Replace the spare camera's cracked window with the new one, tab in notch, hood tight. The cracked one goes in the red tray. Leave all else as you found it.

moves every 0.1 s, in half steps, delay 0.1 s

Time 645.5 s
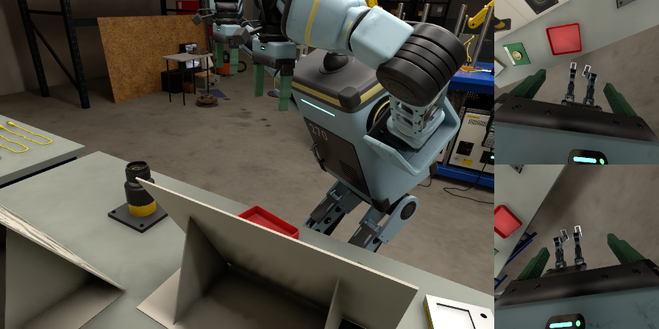C527 R485549509499600500461500592110e487522580 L514551432499600500460499592110e567521381

hold
B501499501
B504495505
B508489510
B512483516
B515479520
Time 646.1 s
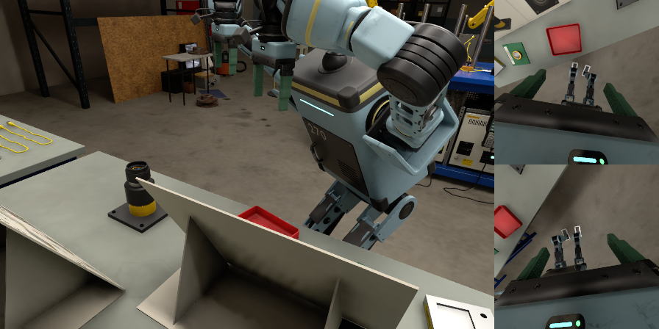C527 R483549508499600500460500592110e483522580 L513551432499600500459499591110e566521382

B518475524
B521472528
B523469531
B525466533
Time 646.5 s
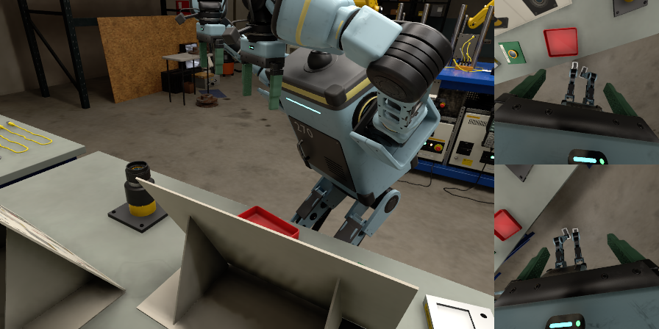C527 R472549507499600500453500588110e467522578 L507551433499600500452499588110e564521387

B527465534
B527465534
B526465534
B525466533
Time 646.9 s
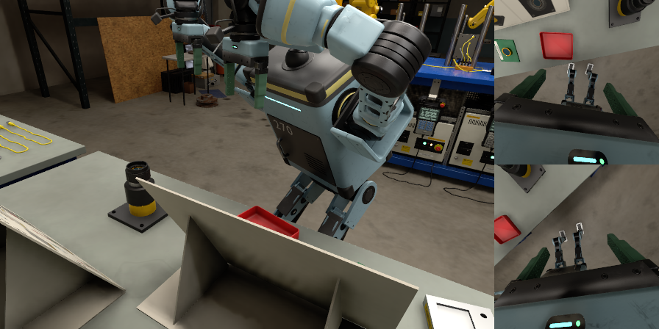C527 R455549504499600500444500583110e443522574 L498551434499600500444499583110e559521393

B524468532
B523470529
B520474526
B516478522
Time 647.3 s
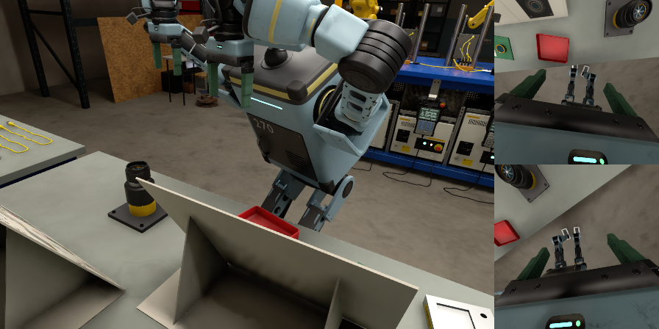C527 R440549499499600500437500577110e422522568 L490551434499600500436499577110e555521399

B513482518
B510487513
B506492507
hold
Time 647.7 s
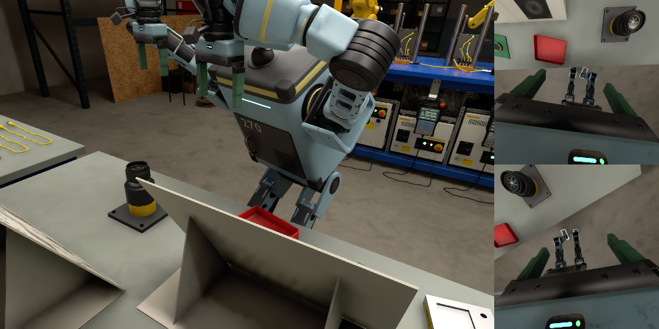C527 R432549496499600500432500574110e410522563 L485551433499600500432500573110e552521402

hold
R503500499500504500468
R501510487500520500500
R500522476500540500500
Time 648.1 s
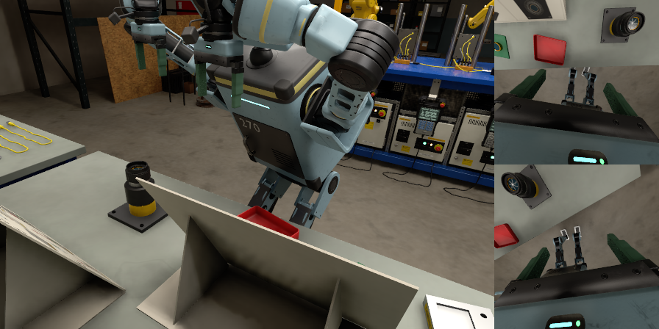C527 R431549495499600500433500574108e409522563 L485551433499600500431499573110e551521402

R500532461500564500500
R502538451500582500500
R502540444500590500500e503500458
R501540442500592500500e506498457
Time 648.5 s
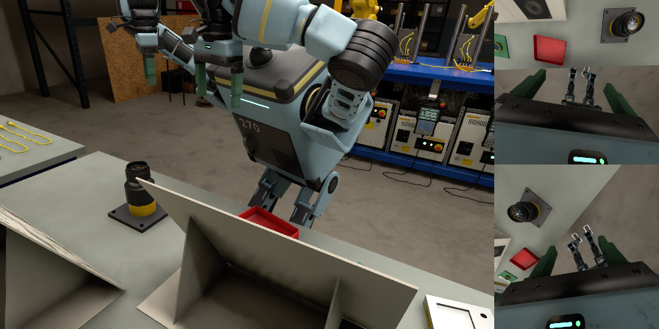C527 R431555487499600500472500596078e410521557 L485551433499600500431499573110e551521402

R499540441500594500500e505504454
R501540442500594500500e504508451
R501540442499592502500
R499538441499592502500e508508451
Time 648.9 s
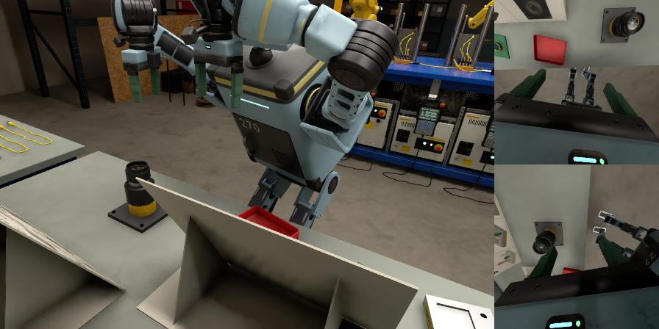C527 R432564475500600501541499591078e411522546 L485551433499600500431500573110e551521402

R499538441498594499500e507516449
R499538441498594499500
R499538441499594502500
R500536439499594502500
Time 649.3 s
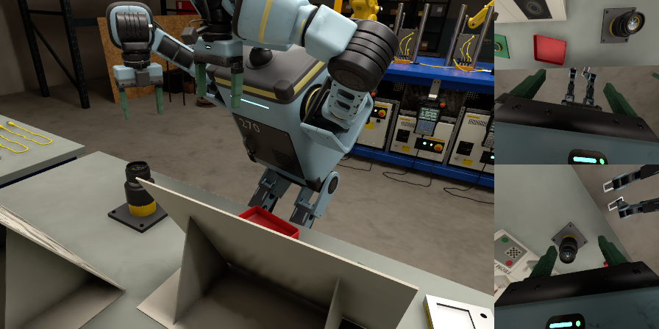C527 R431573462500600500590500543078e413524535 L484552433499600500431500573110e551522402

R500536439500592500500
R498538440500592500500e529500447
R497540442499592502500e531502448
R498538445497590501500e530506450
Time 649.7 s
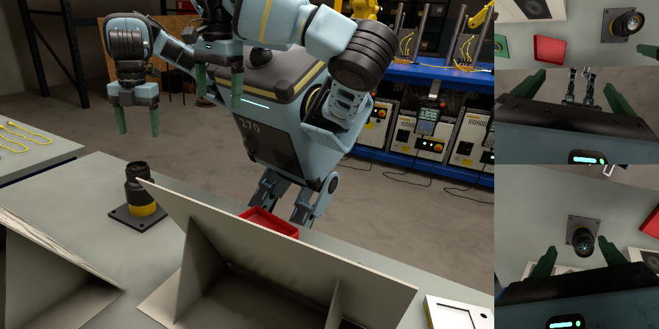C527 R431581448500600501597500474078e419525523 L485551433499600500431500573110e551521402

R499538452498580499500
R499532462499566502500
R499526478499546502500
R500518489500530500500
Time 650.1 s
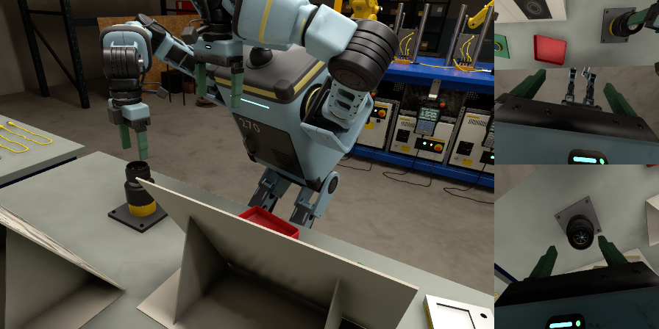C527 R431589438500600500565500424078e425527514 L485551433499600500431499573110e551521402

R501508498500514500500
hold
hold
hold
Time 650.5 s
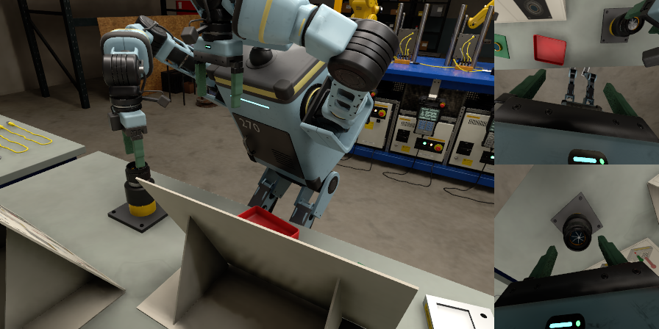C527 R431591437500600500554500416078e425528512 L485551433499600500431499573110e551521402

hold
R501518498498500499500
R501536498
R501546498
R501544498
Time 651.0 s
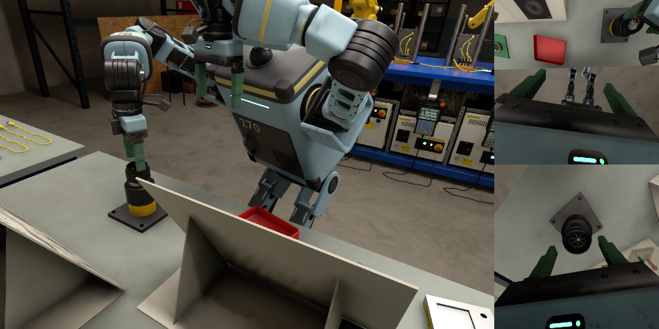C527 R431595436500600500554500416078e425529512 L485551433499600500431499573110e551521402

R500536500
R500524500
R500514500
R500504500
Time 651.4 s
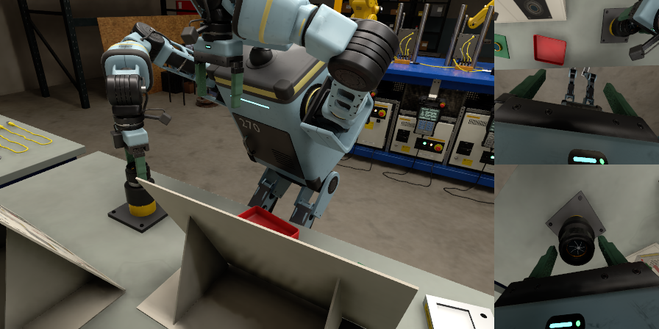C527 R431603436500600500554500416078e423532511 L485551433499600500431499573110e551521402

hold
R500498500500502500460
R500500500500500500460
R500500500500500500460
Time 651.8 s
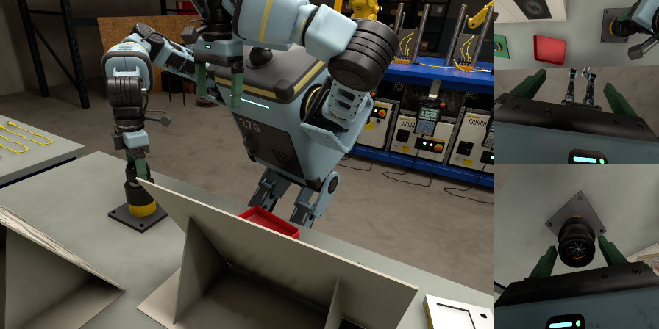C527 R431603436500600500554500416078e423532511 L485551433499600500431499573110e551521402

R500500500500500500460
R499500502500500500490
R499500502500500500490
R499500502500492500490
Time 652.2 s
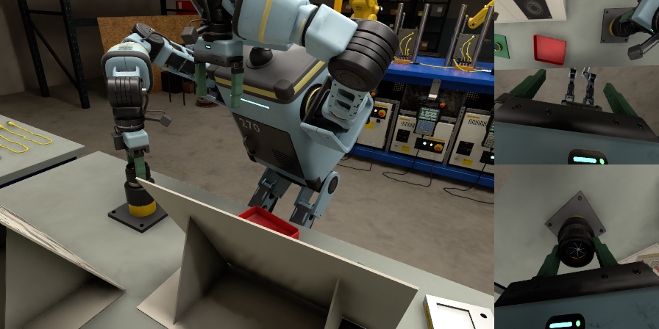C527 R431603436500600499554499416059e423532511 L485551433499600500431499573110e551521402

R499500502500454500500
R499500502500412500500
R499500502500392500500e490514502
R499500502500388500500
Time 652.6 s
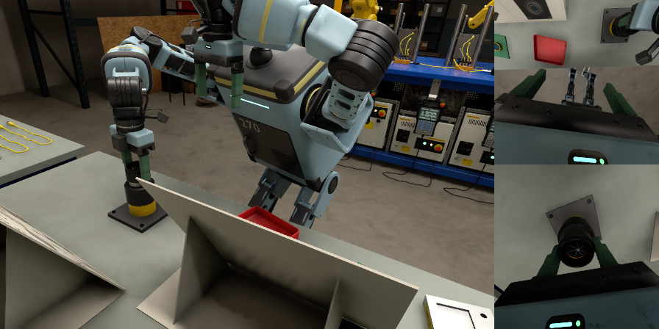C527 R431603436500600500585500447059e422535511 L485551433499600500431499573110e551521402

R498500504500388500500
R497500503499388502500
R497500503499388502500
R497500503500388500500
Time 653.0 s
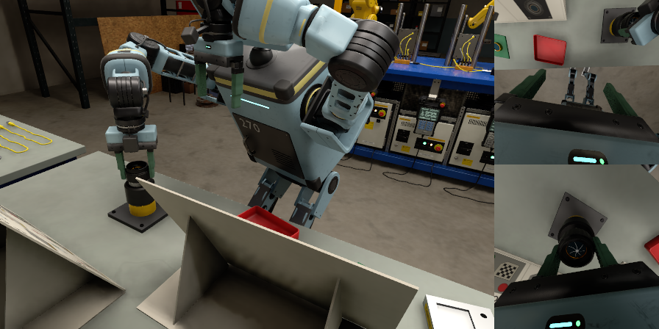C527 R432603436500600500596500527059e420539511 L485551433499600500431499573110e551522402

R495500502500388500500e492514503
R495500502500388500500
R493500501499388502500
R493500501497388501500
